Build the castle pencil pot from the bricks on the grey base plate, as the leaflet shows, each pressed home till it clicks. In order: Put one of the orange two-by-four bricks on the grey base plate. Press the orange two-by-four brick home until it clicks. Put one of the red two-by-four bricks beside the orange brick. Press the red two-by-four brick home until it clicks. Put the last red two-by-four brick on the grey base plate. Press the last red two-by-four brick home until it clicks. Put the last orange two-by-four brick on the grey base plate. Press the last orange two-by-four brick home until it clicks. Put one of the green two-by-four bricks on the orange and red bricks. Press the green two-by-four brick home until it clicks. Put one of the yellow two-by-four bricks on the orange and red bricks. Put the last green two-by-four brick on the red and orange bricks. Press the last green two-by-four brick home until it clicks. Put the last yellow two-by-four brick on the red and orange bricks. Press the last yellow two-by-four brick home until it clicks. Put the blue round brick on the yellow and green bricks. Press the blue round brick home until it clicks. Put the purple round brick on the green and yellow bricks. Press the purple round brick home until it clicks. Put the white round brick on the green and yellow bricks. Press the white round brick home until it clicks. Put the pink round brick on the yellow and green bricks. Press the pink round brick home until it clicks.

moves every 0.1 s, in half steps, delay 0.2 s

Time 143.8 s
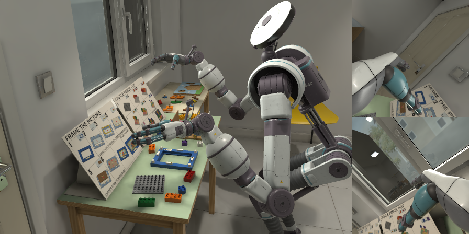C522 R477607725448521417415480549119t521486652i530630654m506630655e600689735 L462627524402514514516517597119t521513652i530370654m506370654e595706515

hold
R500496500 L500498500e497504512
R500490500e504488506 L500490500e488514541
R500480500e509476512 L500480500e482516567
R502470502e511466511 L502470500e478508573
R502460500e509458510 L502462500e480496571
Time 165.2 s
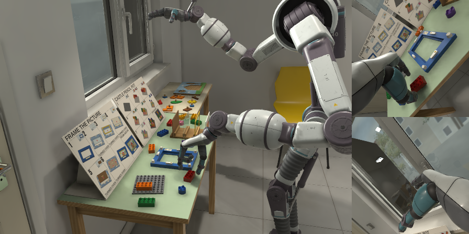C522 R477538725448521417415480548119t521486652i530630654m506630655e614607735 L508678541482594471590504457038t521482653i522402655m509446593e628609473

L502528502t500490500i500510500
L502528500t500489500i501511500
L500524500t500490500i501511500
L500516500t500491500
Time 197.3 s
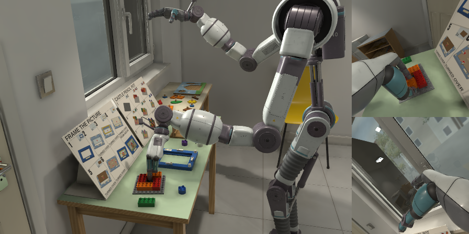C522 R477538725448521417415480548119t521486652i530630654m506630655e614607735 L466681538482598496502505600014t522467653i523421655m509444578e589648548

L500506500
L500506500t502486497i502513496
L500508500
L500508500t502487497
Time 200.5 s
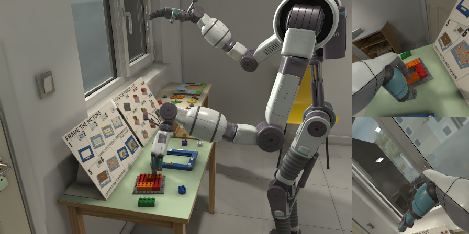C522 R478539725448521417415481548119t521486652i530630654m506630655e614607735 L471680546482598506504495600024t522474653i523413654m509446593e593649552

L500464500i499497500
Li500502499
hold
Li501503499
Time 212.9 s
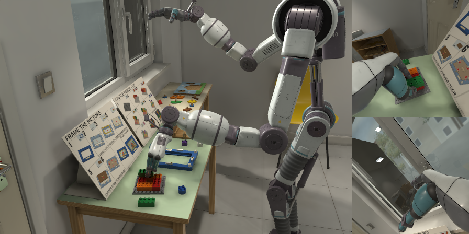C522 R477539725448521417415480548119t521486652i530630654m506630655e614607735 L465678538467594497503504600014t522467653i523420655m509444579e595649546

L500510500
L500510500500500498500
Li502516495
hold
hold
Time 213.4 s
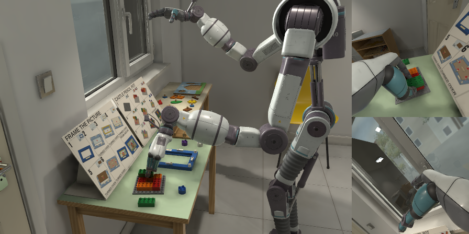C522 R478539725448521417415480548119t521486652i530630654m506630655e614607735 L465679538467594497503504600014t523466653i523420655m509444579e595649547

L500502500t501483496i503517495
L500496500t501482495i503518494
L500494500
hold
L500496500i503518495
Lt502480495
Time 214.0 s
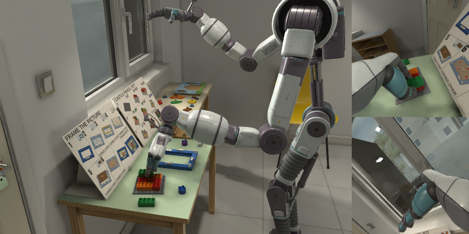C522 R477538725448521417415480548119t521486652i530630654m506630655e614607735 L465678538467594497503504600014t522467653i523421654m509444579e595649547

Li503519494
hold
Lt502483495i503518494
L500500500500498500500
hold
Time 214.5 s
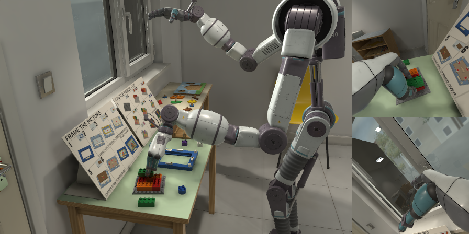C522 R477538725448521417415480548119t521486652i530630654m506630655e614607735 L465677538467594497503504600014t522466653i523421655m509444579e595649547

L500502502
L502506500t502480495i502518494
L502508500t502479495i502519494
L500508500
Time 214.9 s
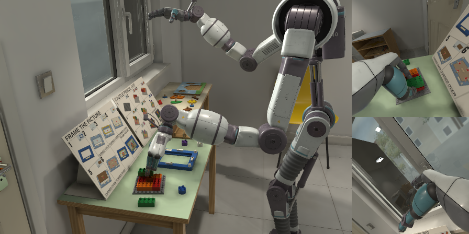C522 R477538725448521417415480548119t521486652i530630654m506630655e614607735 L465678539467594497502504600014t522467653i524421655m509444579e595649547

L500508500
L500508500t503480495
hold
Lt503481495i503518495
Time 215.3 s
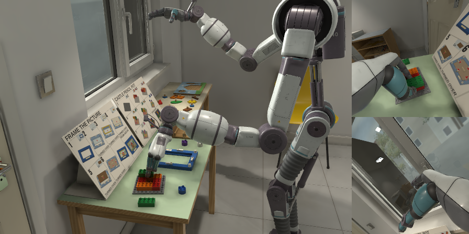C522 R477538725448521417415480548119t521486652i530630654m506630655e614607735 L465679538467594497502504600014t522467653i523421655m509444579e595649547

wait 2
L500504500t501491498i501509498
L500502500t499500500i499500500
L500500500t500501500e498498494
L500498500i500499500
L500488500t500501500
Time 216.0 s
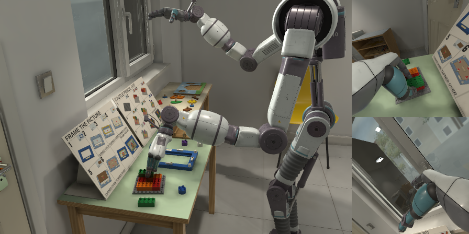C522 R477539725448521417415480548119t521486652i530630654m506630655e614607735 L465679538467594497502504600016t522468653i523419655m509444579e595649547

L500476500t500501500i500499500
L498464502t500505500i499495499m500500501
L498464508504500500500t500506500i499492499m500501506
L495476522510504499500t500504500i499493500m500500507
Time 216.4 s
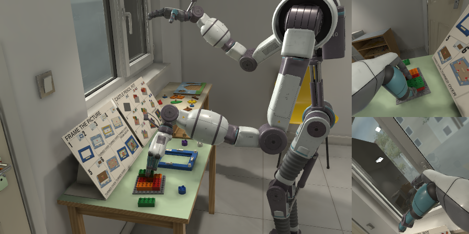C522 R477538725448521417415480548119t521486652i530630654m506630655e614607735 L465675538467594497502504600018t522469653i523418655m509444579e594649547

L494492532516506499500m500500507
L494502532516506501500m499500507
L495508524512504501500m499501506e500502508
L497514514t499500500m500500503
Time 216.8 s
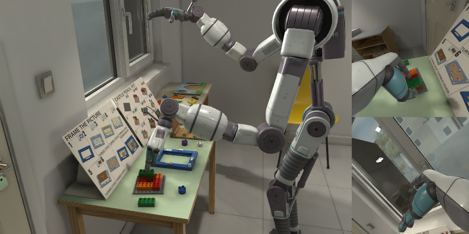C522 R477538725448521417415480548119t521486652i530630654m506630655e614607735 L464671544468594505505496600026t522474653i522410655m509444586e593649550

L498518504m500500502
L498524500502500500500m500500502
L500532500
L500542502i500498500
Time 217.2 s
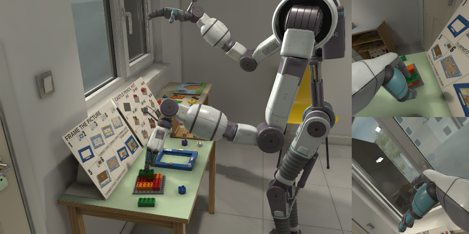C522 R477538725448521417415480548119t521486652i530630654m506630655e614607735 L463674546467594509506493600026t521474653i522411655m509445591e593649550

L500548502
L500546502
L498540504i498495502
L498518504i497494502
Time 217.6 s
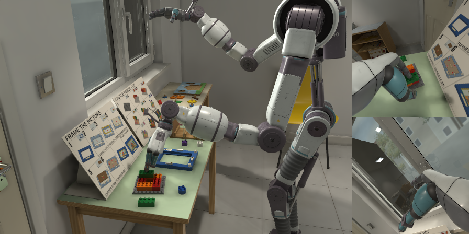C522 R478538725448521417415480548119t521486652i530630654m506630655e614607735 L463675546466594507506495600024t521474653i524414653m508445592e594649550

L498494506i497493502e494500496
L498478504i496493502
L498466500i497494501
L500470500i499499500
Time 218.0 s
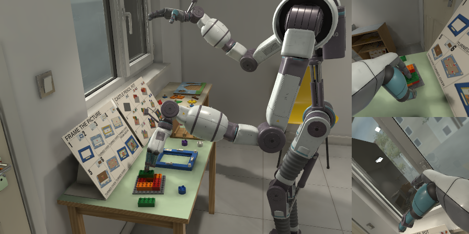C522 R477540725448521417415481548119t521486652i530630654m506630655e614607735 L463674547467594508506494600026t521474653i522410655m508445592e593649550

L502488500i500503499
hold
Li500503499
hold
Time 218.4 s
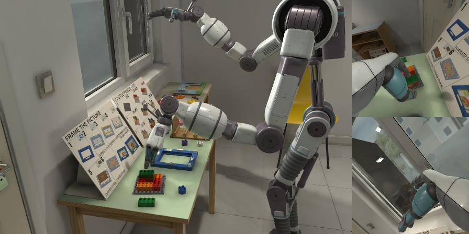C522 R478538725448521417415480548119t521486652i530630654m506630655e614607735 L464670546467594510506492599027t521474653i522408655m508445592e592649550

Li500501500
hold
L502502498
hold
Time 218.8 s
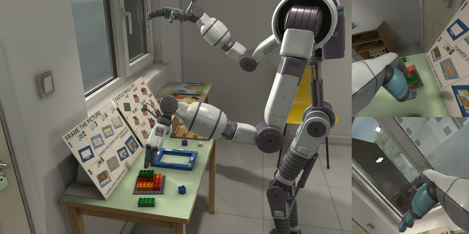C522 R477538725448521417415480548119t521486652i530630654m506630655e614607735 L463670546467594510506492599026t521474653i522410655m508445592e592649550

hold
hold
L500484502500504498500t500501500i500499500
L500462506498510498500t500505500i499495500
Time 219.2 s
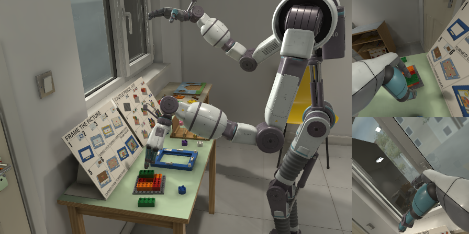C522 R477538725448521417415480548119t521486652i530630654m506630655e614607735 L463670546467594510506492599026t521474653i522410655m508445592e592649550

L505428520498520500500t500508500i499492500
L514410541498528500500e493492476
L524408569498530500500e495494482
L531424588498532498500e496498496
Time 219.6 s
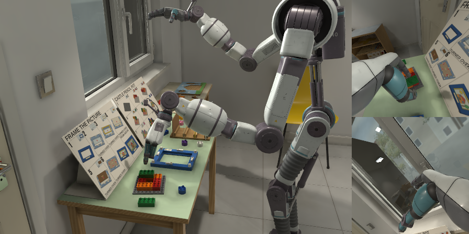C522 R477538725448521417415480548119t521486652i530630654m506630655e614607735 L464660549469594512516493598034t521479653i521404655m508445593e591648547

L536446606498534498500e504504508
L538460614498534500500e507506514
L538472618500532500500e511506517
L540484618500532500500e511506521
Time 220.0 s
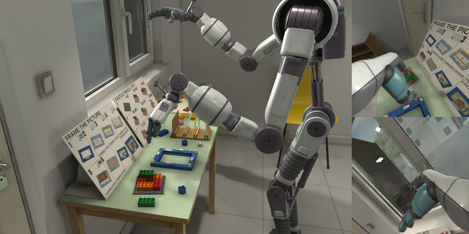C522 R477539725448521417415481548119t521486652i530630654m506630655e614607735 L471645568472595516538495592038t521482653i521402655m508445593e591648547

L541490620500532500500e513506521
L543498622500534500500e513506523
L541500622500534500500e511506523
L541502622500532500500e507504526
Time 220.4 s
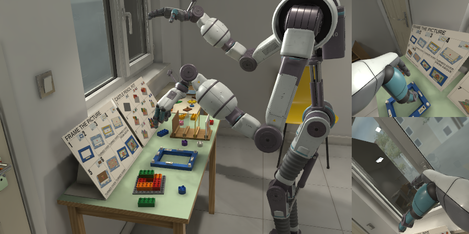C522 R477539725448521417415480548119t521486652i530630654m506630655e614607735 L481641592475595521557497582038t521482653i521402655m508445593e594649551

L541502622500532500500e495500510
L541502622500534500500e480494495
L541504620500534500500e478494501
L541502620502532500500e485498521
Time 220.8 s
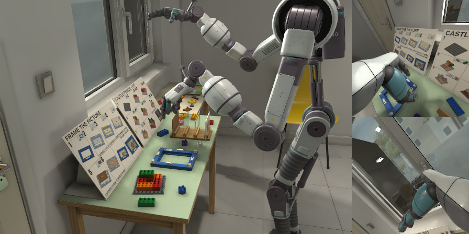C522 R477538725448521417415480548119t521486652i530630654m506630655e614607735 L490641617480595525575498567038t521482653i521402655m508445593e593649554

L541502622502532500500e490502535
L541502624500534502500e477498527
L541504622500534502500e459490514
L539506620502532500500e461488520
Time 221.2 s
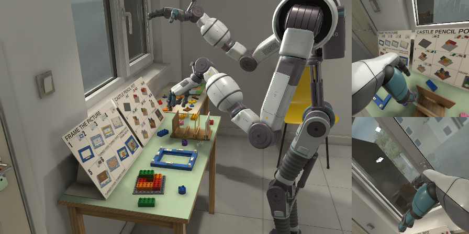C522 R477539725448521417415480548119t521486652i530630654m506630655e614607735 L499641642485595528588499548038t521482653i521402655m508445593e589649559

L539512620502532500500e474492533
L541518622502534500500e459486524
L541528620502534502500e457486520
L536536614502532502500e465488524
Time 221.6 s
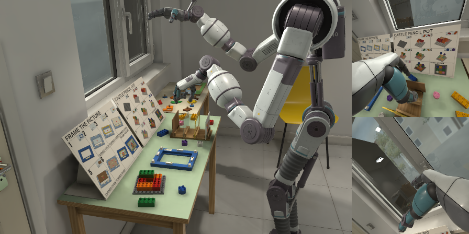C522 R477538725448521417415480548119t521486652i530630654m506630655e614607735 L509643666491595530596501526038t521482653i521402655m508445593e581646564

L536550610502532500500e461484518
L534562604502532500500e465484514
L527582589502534502500e484492507
L524600571504534500500e502502500
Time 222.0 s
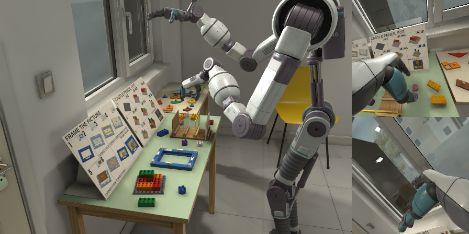C522 R477538725448521417415480548119t521486652i530630654m506630655e614607735 L517651690496595531600503504038t521482653i521402655m508445593e573643569

L514602545504530500500e509506485
L507592526504524502500e519508483
L503570510504514502500
L500544502504506500500
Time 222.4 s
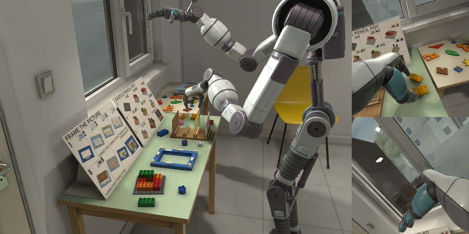C522 R477539725448521417415480548119t521486652i530630654m506630655e614607735 L522670703502595531598504482038t521482653i521402655m508445593e574644569

L500522498
L498512498
hold
hold
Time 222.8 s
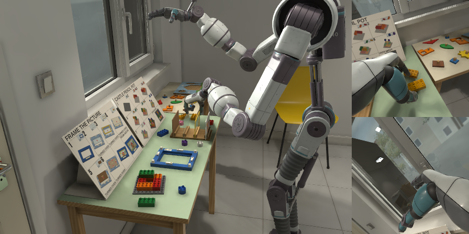C522 R477538725448521417415480548119t521486652i530630654m506630655e614607735 L523678704504595532597504477038t521482653i521402655m508445593e576644567

hold
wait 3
L500498502
hold
hold
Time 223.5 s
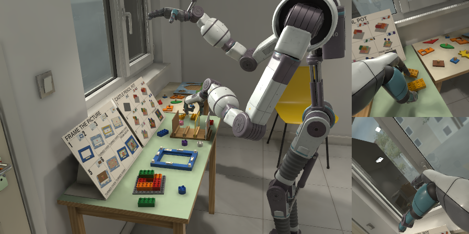C522 R477539725448521417415480548119t521486652i530630654m506630655e614607735 L523678704504594533597504477038t521482653i521402655m508445593e576644567

hold
L500510500t500497500i500503500
L500518500500502500500t501493500i501506500
L502526502t500490500i501509500
L500526502500502500500t500489500i501511500
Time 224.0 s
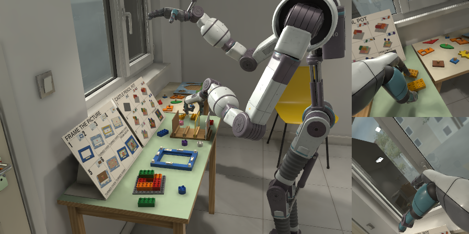C522 R477538725448521417415480548119t521486652i530630654m506630655e614607735 L523679704504594533597504477036t521481653i521403655m508445593e576644567

L500522500t500490500i501511500
L500514498t500490500
L500508500t500492500i501506500
Lt500501500i501505500
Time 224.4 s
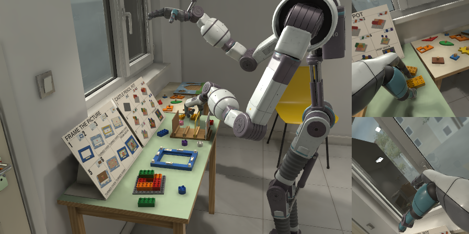C522 R477539725448521417415480548119t521486652i530630654m506630655e614607735 L523684704504595532597504476018t521469653i523415655m508445592e577645567

Lt501494498i502511497m500501499
Lt502484495i503521494m500501496
Lt502478493i503521492
Li503520494m500500496
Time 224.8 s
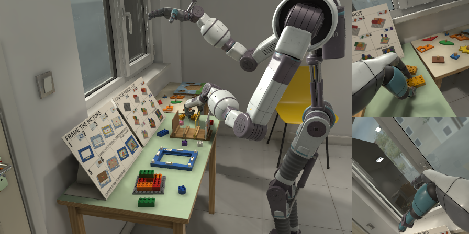C522 R477539725448521417415480548119t521486652i530630654m506630655e614607735 L523684704504594532597504476014t522467653i524420655m508446592e577645567

Lt502477493i503521493m500500496
Lt502476493i503523493m500500496
Lt503476493m500500496
L500496500
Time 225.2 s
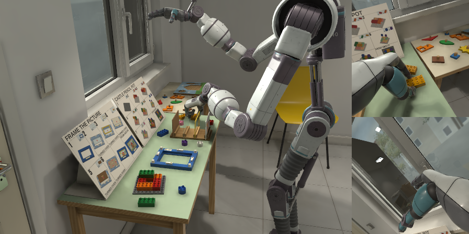C522 R477539725448521417415480548119t521486652i530630654m506630655e614607735 L523684704504594532597504476012t521466653i523420655m508446587e577645567

L500478500t503478494i504522493m500500496
L500452498t503479494i504521493e486494501
L498416494t503480495i503520494m500500496e476490501
L493390484500498500500t503481495i503519494m500499497e470488500
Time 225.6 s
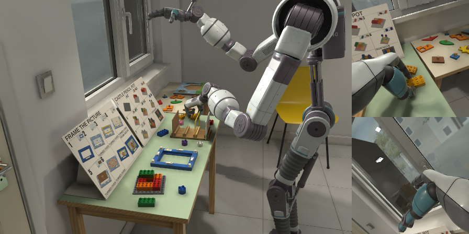C522 R477539725448521417415480548119t521486652i530630654m506630655e614607735 L523682704504594533597504476012t521466653i523420655m509446582e576644567

L488380465i502518494e467486490
L483388443498496498500m500499499e467484474
L474404419i502518495e467482452
L467422402498498500500e472480431
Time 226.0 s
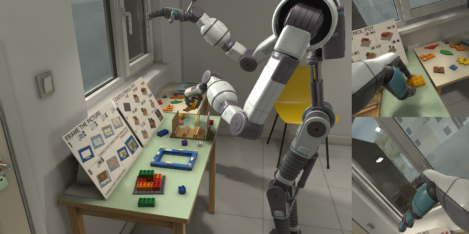C522 R477539725448521417415480548119t521486652i530630654m506630655e614607735 L521660699503594533597504477013t521466653i524420655m509445579e570642564

L462442388500498500500e479480413
L460454382500496498500e483476405
L459466378e488474396
L459474376498496500500t502483496i503517495e496468392
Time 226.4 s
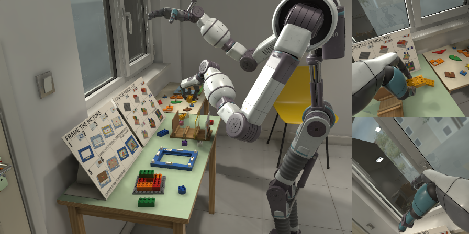C522 R477539725448521417415480548119t521486652i530630654m506630655e614607735 L514645679502594533598505480013t522466653i523420655m509445579e565638548

L459484374e502464386
L459488374500496500500e508460383
L459496374i502516495e514456383
L459496376t502484496e516448387
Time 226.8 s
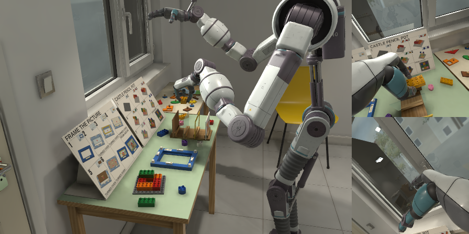C522 R477538725448521417415480548119t521486652i530630654m506630655e614607735 L503640650502594533598504482013t521466653i524420655m509445579e565631525

L457496376500496500500e520442389
L459500374
L459500374498496500500t503483495
L459498376498496500500
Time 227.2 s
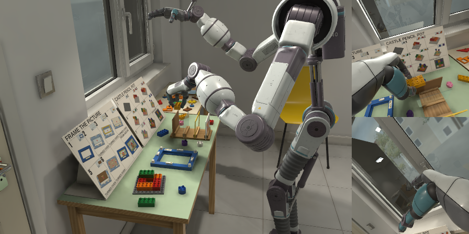C522 R477538725448521417415480548119t521486652i530630654m506630655e614607735 L495640628501594533599504484013t522466653i523420655m509445579e569619501

L459498376
L459500376500496500500t502482495i503517495
L457500376e530414416
L459500376500496500500t502481495i503518494
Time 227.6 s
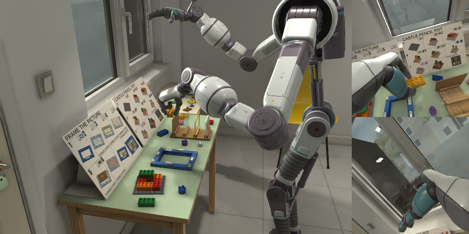C522 R477539725448521417415480548119t521486652i530630654m506630655e614607735 L486640602501595532599504486013t522466653i523420655m509445579e574604481

L457500376
L459502376500496500500
L459502376500496500500t502480495i503519495
L459506378t502479494i503520494
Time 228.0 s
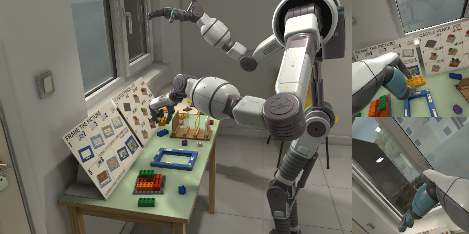C522 R477539725448521417415480548119t521486652i530630654m506630655e614607735 L477640577500595533599504488013t522466653i523420654m509445579e580588467

L459514378498496500500i503521494
L457522378498496500500
L460534382500496500500t502481495i503520494e515472483
L462546386500496500500e507480490
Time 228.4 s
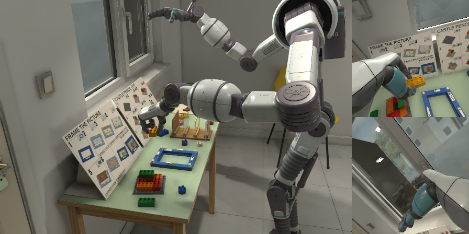C522 R477538725448521417415480548119t521486652i530630654m506630655e614607735 L467642551499595532600504491013t522465653i523420655m509445579e586579461

L466568398t502482495i503519494e498494498
L471584413498496500500i503518495e494506504
L481596439t503483496
L488590465498496502500t502483496
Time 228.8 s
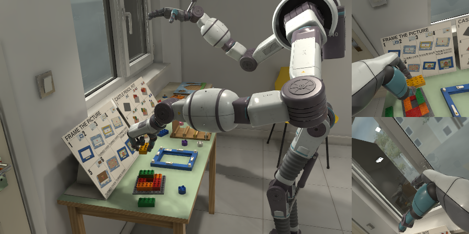C522 R477538725448521417415480548119t521486652i530630654m506630655e614607735 L459653529499594533600503493013t522466653i523420655m509445579e585576460

L495570484
L500542496
L500518500t502483496i502516495
L502510502t502484496
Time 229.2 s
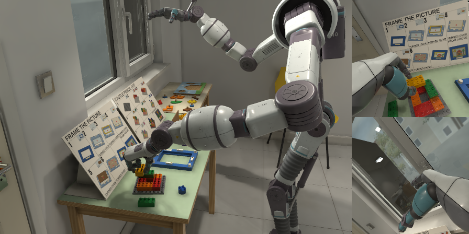C522 R477539725448521417415481548119t521486652i530630654m506630655e614607735 L457670522498595532600504495013t522466653i524420655m509445579e584582463

hold
hold
Lt502483496
hold
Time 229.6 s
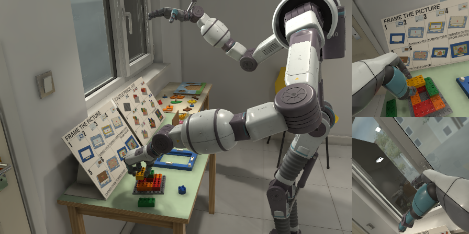C522 R477539725448521417415480548119t521486652i530630654m506630655e614607735 L457671522498595532600504495013t522466653i523420655m509445579e584583464

L500500500
L500506496502498500500
L500512494
L502518494500498500500
L500520498
L500520502
